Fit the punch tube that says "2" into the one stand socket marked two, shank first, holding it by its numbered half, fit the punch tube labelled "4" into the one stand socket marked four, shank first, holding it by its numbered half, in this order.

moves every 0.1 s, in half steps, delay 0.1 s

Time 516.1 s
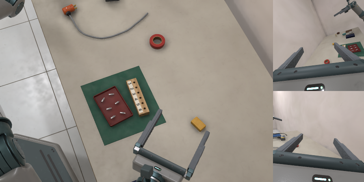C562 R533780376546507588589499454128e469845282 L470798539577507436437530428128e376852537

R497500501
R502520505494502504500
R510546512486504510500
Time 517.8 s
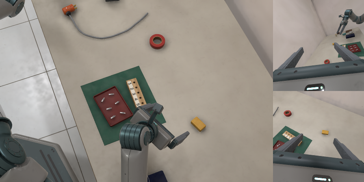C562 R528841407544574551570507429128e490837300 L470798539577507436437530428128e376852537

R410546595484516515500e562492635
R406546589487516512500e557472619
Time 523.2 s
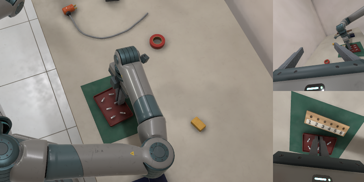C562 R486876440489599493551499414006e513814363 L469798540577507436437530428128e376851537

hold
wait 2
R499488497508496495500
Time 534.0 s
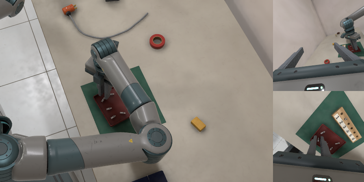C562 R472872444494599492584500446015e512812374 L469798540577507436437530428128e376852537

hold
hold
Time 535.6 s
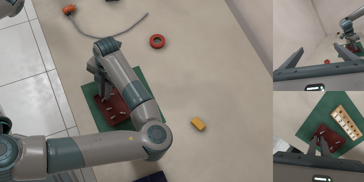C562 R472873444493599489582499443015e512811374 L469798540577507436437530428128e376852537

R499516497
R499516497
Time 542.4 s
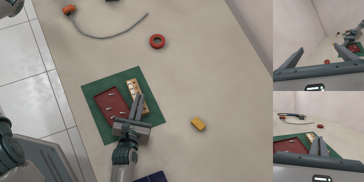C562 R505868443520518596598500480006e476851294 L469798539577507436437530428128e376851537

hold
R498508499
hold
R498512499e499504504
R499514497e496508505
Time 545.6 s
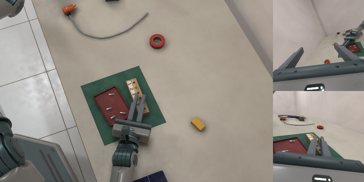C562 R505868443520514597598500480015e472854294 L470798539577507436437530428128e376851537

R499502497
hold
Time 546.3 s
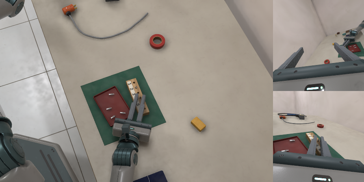C562 R505869442520518596598500480015e474853294 L469798539577507436437530428128e376851537

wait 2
R498498499500500500485
hold
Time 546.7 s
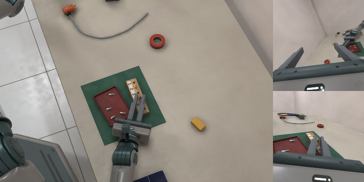C562 R505869443520518596598500480014e474853294 L469798539577507436437530428128e376851537

hold
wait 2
R498500499e494510504
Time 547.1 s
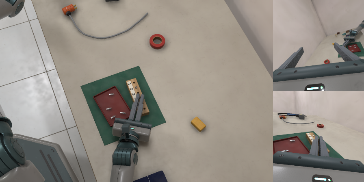C562 R505869443520518596598500480006e474853295 L470798539577507436437530428128e376851537

R498502499e492510504
Re494508504
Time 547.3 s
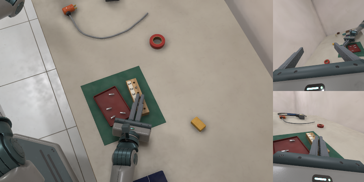C562 R505869443520518596598500480006e473853295 L470798539577507436437530428128e376851537

hold
hold
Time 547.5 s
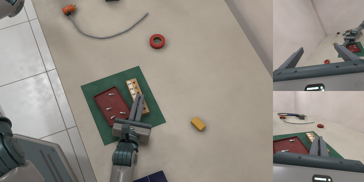C562 R505869443520517596598500480006e472854295 L469798539577507436437530428128e376851537

hold
R498502499500500500511
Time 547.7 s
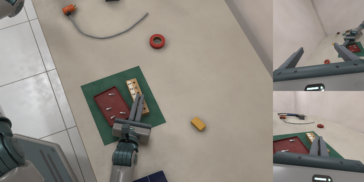C562 R505869443520517596598500480006e472854295 L469798539577507436437530428128e376851537

hold
hold
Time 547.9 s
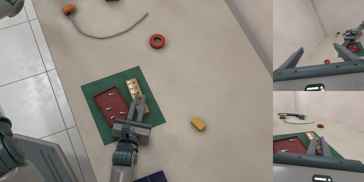C562 R505869443520517597598500480017e472854295 L469798539577507436437530428128e376851537

hold
R498496495496500501500
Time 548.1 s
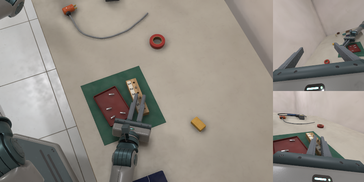C562 R505869443520517597598500480017e472855295 L469798539577507436437530428128e376851537

R495486483490500503500
R494472470483500505500e511472481
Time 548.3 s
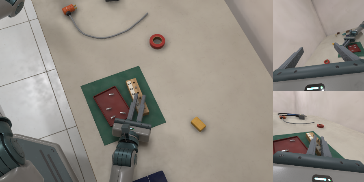C562 R505869442520518596598500480017e472855295 L469798539577507436437530428128e376851537

R491460461475500506500e522454474
R487456453466500507500
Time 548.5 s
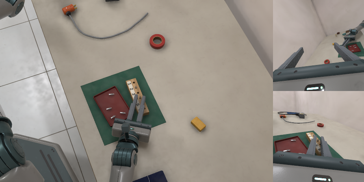C562 R505867440520523595598500480017e473852293 L470798539577507436437530428128e376851537

R487452448461500507500
R487452447461500507500
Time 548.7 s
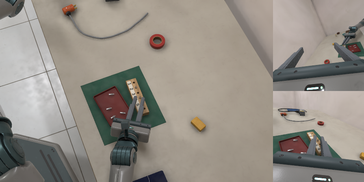C562 R504864437519530593598500480017e475848291 L469798539577507436437530428128e376851537

R488452445461500507500
R488454445461500507500
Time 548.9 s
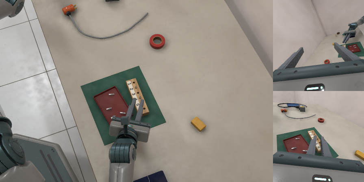C562 R503859432519543588598500479017e479841289 L469798539577507436437530428128e376851537

R489458449465500509500
R489468460472498507500
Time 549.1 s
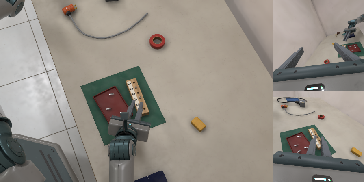C562 R502856427518553583598500479017e483835288 L470798539577507436437530428128e376851537

R492480476482498504500
hold
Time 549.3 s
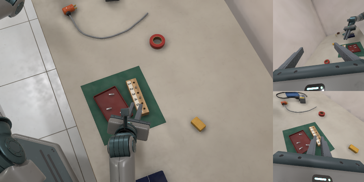C562 R502853424517559579598500479017e486829288 L470798539577507436437530428128e376851537

hold
R498498499500500500500
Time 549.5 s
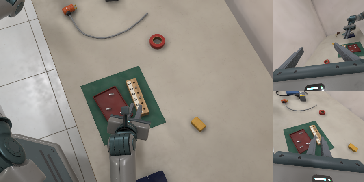C562 R502852423516562577598500480017e487828288 L470798539577507436437530428128e376851537

R498498499
hold
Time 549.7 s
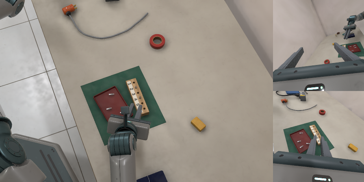C562 R502852423516562577598500480017e487828288 L470798539577507436437530428128e376851537

hold
hold
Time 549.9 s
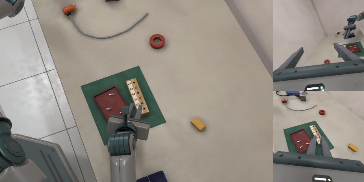C562 R501852423516562577598500480017e487828288 L470798539577507436437530428128e376851537

hold
hold
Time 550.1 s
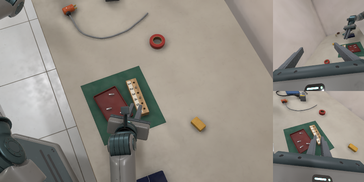C562 R501852423516562577598500480017e487828288 L470798539577507436437530428128e376851537

hold
hold
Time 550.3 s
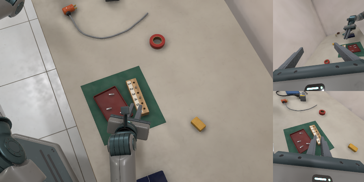C562 R502852423516562577598500480017e487828288 L470798539577507436437530428128e376851537

done
